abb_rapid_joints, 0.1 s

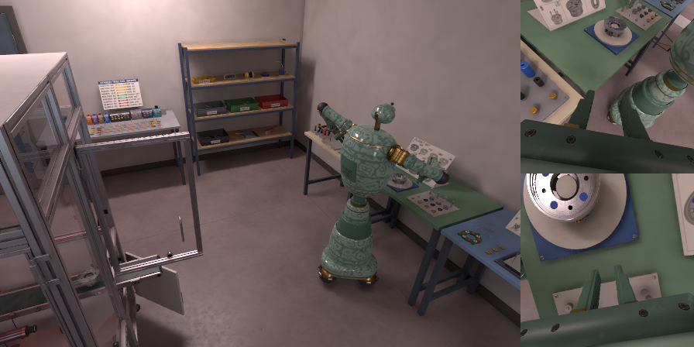R joints 64 36 -77 93 -130 87 -60, 469 -121 944, 1 28 -96, 100 -3 0, 23. L joints 47 128 -93 115 -28 65 -144, 184 463 1078, 39 -66 -65, -86 -51 0, 40. Torso joints 419. Base. Camera -1528 -1557 2198, 35 80 -49, 92 -40 0
T_ROB_R: MoveAbsJ [64.3,35.5,-76.9,92.9,-130.0,87.1,-60.2], vmax, fine, tool0;
T_ROB_R: g_MoveTo 22.6;
T_ROB_L: MoveAbsJ [46.9,128.0,-92.9,114.7,-28.3,64.7,-143.8], vmax, fine, tool0;
T_ROB_L: g_MoveTo 39.9;
Set_torso [419.0];
Set_base [0.0,0.0,0.0];

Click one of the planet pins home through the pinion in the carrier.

T_ROB_R: MoveAbsJ [70.2,33.5,-81.7,84.6,-131.2,92.1,-66.4], vmax, fine, tool0;
T_ROB_R: g_MoveTo 25.6;
